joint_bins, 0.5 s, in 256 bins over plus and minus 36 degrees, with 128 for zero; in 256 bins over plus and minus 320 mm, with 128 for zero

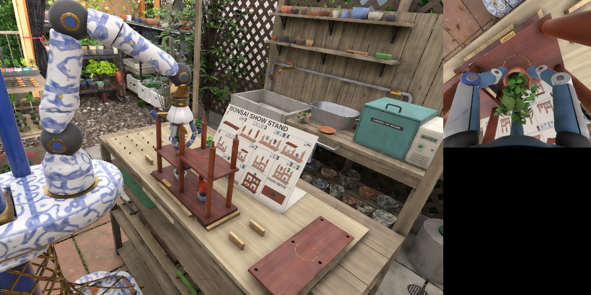R joints 27 7 12 116 -2 57 -43, 415 -99 194, 0 -1 -100, 87 50 0, 39, tips 0 -27 146, 24 13 146, -24 13 146. Torso joints 580. Base. Camera -54 -847 640, 60 66 -46, 77 -64 8

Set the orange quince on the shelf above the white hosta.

127 133 128 130 126 123 130 44 128 128 128 128 128 128 128 128 128 128 128 128 128
